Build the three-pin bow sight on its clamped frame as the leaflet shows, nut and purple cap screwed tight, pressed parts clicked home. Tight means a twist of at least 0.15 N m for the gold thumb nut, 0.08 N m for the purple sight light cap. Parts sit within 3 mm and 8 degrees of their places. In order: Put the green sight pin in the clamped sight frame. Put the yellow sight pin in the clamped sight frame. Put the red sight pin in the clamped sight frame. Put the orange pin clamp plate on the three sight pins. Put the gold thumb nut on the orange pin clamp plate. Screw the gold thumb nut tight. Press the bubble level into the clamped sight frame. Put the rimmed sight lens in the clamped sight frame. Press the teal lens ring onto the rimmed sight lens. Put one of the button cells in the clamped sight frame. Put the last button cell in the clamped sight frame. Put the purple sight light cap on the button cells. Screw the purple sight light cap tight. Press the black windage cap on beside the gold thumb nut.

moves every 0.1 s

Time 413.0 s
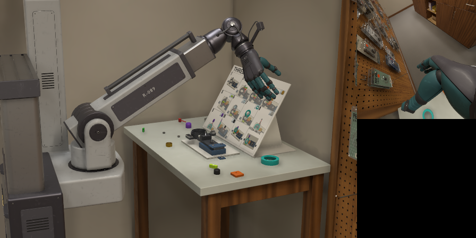C516 R578601713577563511480540411093t515490622i521603619m504605623r487605619l472601598e523574726

R501500500
Rm500499500
Ri498500500m500485501r500493502l500498501
Ri496500500m500461494r500464501l501481507
Ri495500500m501442477r501442485l504457503
Rm502449466r503439464l509440482
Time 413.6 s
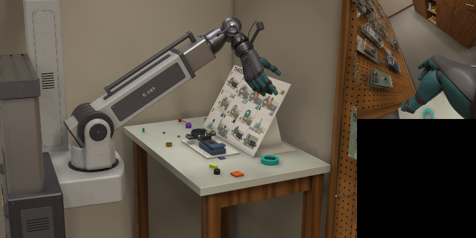C516 R578601713577562511480540411074t515490622i517603619m505555611r487558615l474570605e523574726

Rm502471471r504462462l509452467
Rm501490484r503484472
Rm501497493r501497491l502495487
Rr500499497l501499498
R501498499r500499498l501499498
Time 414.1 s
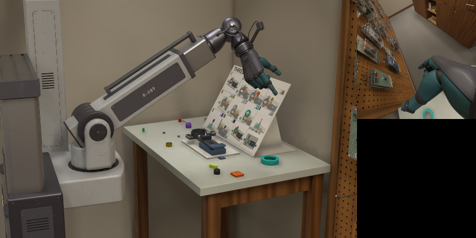C516 R578600713577562511480540411065t515490622i516603619m506536587r491532582l481534574e523574726

R501493499e500492500
R501485499e500485500
R502479500r500500499l501500498e501478500
R501474500r500500499e501474500
R501472500e501472500
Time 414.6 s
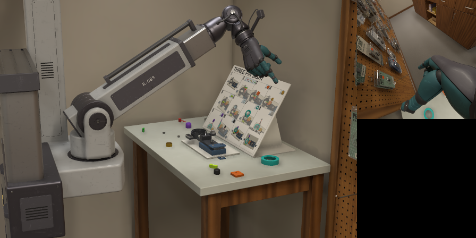C516 R578589713577562511480540411065t515490622i516603619m507536586r491531579l482533571e523564726

R501475499r500500499e501475500
R502478499e501477500
R501479499e500479500
R501479500e500479500
R501480500e500479500
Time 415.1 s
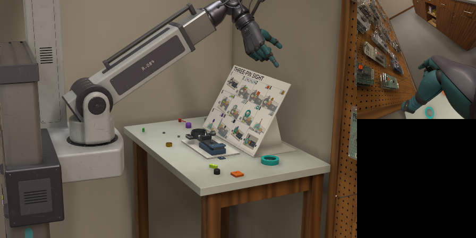C516 R578577713577562511480540411065t515490622i516603619m507536586r491531579l482533570e523551726

R501482500e500481500
R501488499e500487499
R502495499
hold
hold
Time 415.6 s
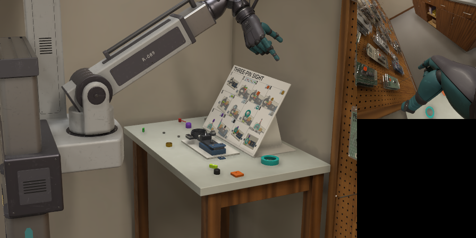C516 R578573713577562511480540410065t515490622i516603619m507536586r491531579l482533570e523546726

R501499500
hold
R501500500t500502500i500499500
R501501504496497502500t500505500i499496501
R501503510492492504500t500509500i499493502
R500505517487487507500t500510500i499491503
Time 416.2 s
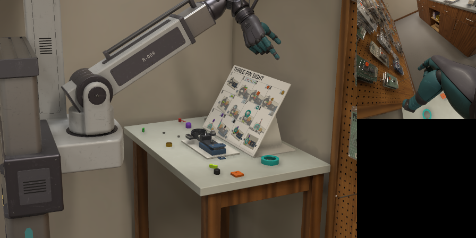C516 R578574716574567512486532406055t515497622i515598620m507536586r491531579l482533570e523546728

R499507523482483509500t500510499i500490501
R500508525481479510500t500510493i500492498
R500508526482477510500t500511487i500492492
R499508526483477509500t500509487i500492488
R498509526484476508500t501509490i501491486
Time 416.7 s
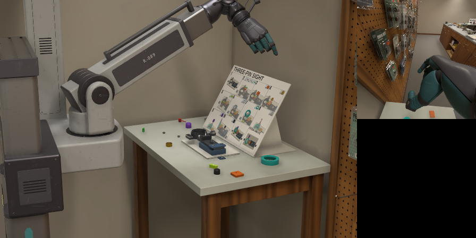C516 R577578729557581511519501402033t515512611i515585614m507536586r491531579l482533570e520551739

R498509526485474508500t502509494i502490491
R498509526486474508500t502510496i502490496
R497509526487473507500t501510498i501490499
R496509526488472505500t500511499i501490499
R496510526489472504500i500495500
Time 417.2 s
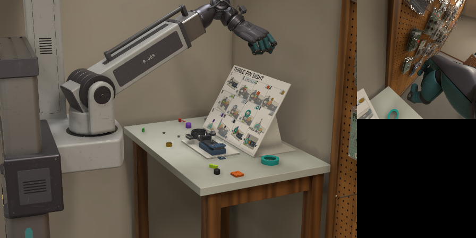C516 R573584745538592512568481429008t517529604i518568605m507536586r491531579l482533570e515555744

R495510525490472504500i501495500
R494510525491471503500t500496499i501497499r500500499
R494510525491470502500t501505496i502488494m500499497r500499497l501499498
R494511525492470501500t500498500i500499500m500500501r500500499l501500500
R493511525493470500500t500502501l500500501
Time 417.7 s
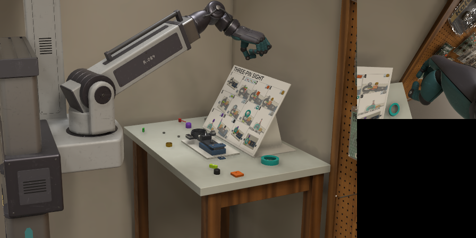C516 R569590760528595512595475480001t517532603i519560603m507536586r491531578l482532569e510560743

R492512524494470500500
R492513524494470500500
R492514524494469499500
R492515524495469498500
R492516523496470498500
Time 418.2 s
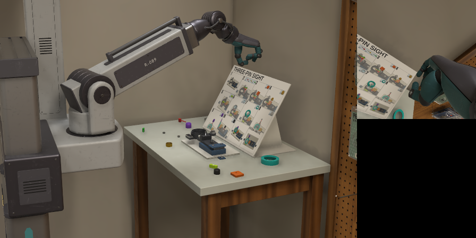C516 R565597772523596513591474532003t517532604i518564605m507536587r491531578l481532570e510565741

R492518522496470497500
R492519521496470497500
R492520521496470496500
R492522521497471496500
R491524520497471496500
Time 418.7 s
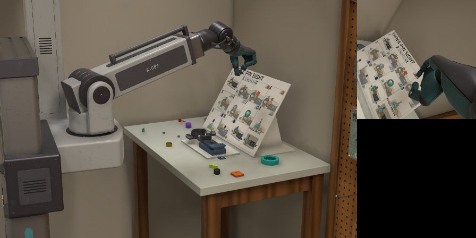C516 R559609786523596516554474580003t517532604i518564605m507536587r491531578l481532570e515573741

R491525519496471495500
R492526519496471494500
R492526519497472494500
R492526518497473494500
R493524516497475494500
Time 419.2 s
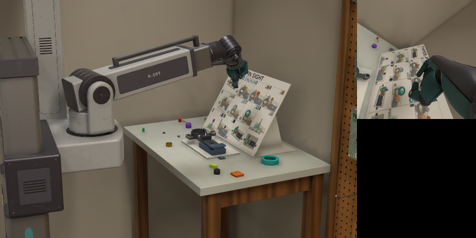C516 R554622797526594521503478598003t517532604i518564605m507536587r491531578l481532570e523584745

R494520513497479495500
R496514509498486497500
R498509506499491499500
hold
R500501500500499500500
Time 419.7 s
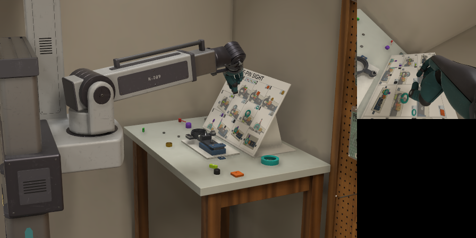C516 R553628801526594523482481597003t517532604i518564605m507536587r491531578l481532570e527589750

hold
hold
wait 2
R502500498
R503500498
hold
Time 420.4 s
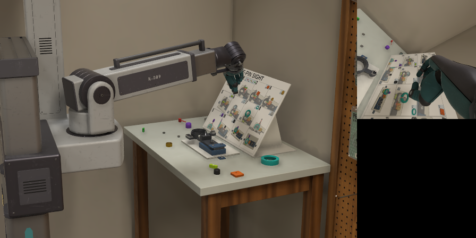C516 R553628800526594523483481597003t517532604i518564605m507536587r491531578l481532570e527589749

hold
hold
B496501500
B484502500
B469504500
B457505500
